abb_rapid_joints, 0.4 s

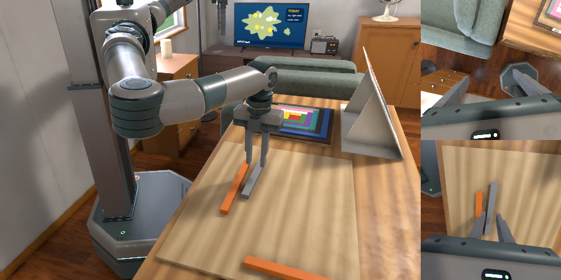R joints 79 81 -83 121 -94 87 -22, 447 -468 78, 0 0 -100, 88 -47 0, 31. L joints 108 67 -78 125 112 -109 62, 433 359 293, 0 0 -100, 0 -100 0, 128. Torso joints 574. Base. Camera 276 -1203 595, 5 86 -51, 100 -7 -3
T_ROB_R: MoveAbsJ [78.5,81.4,-82.7,121.3,-93.7,87.3,-21.8], vmax, fine, tool0;
T_ROB_R: g_MoveTo 31.1;
T_ROB_L: MoveAbsJ [107.6,67.3,-78.4,124.6,112.2,-108.5,61.6], vmax, fine, tool0;
T_ROB_L: g_MoveTo 128.0;
Set_torso [574.4];
Set_base [0.0,0.0,0.0];

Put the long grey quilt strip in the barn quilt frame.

T_ROB_R: MoveAbsJ [75.9,80.9,-84.9,120.6,-96.6,83.4,-22.2], vmax, fine, tool0;
T_ROB_L: MoveAbsJ [107.4,67.7,-79.3,125.1,111.6,-107.7,61.5], vmax, fine, tool0;
Set_torso [581.0];
Set_base [0.1,0.0,0.0];
